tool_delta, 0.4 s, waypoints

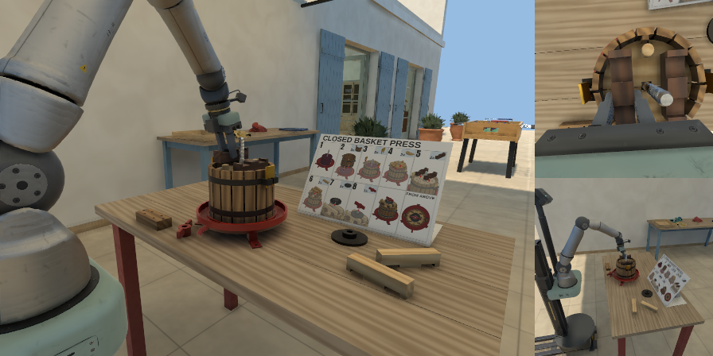R -114 135 888, 17 97 19, 76 0 -65, 29. Base. Camera 361, 0 23 97, 100 -1 0

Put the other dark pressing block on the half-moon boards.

R497499505500500500490
